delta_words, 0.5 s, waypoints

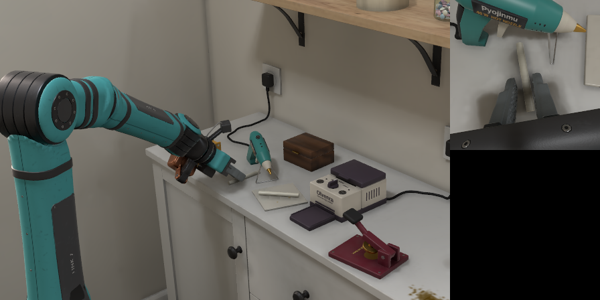R -25 847 1744, 58 71 41, 58 0 -82, 21. Camera 869, -3 41 91, 100 7 0

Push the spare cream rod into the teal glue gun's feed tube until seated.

R right 1 down 5 close 21
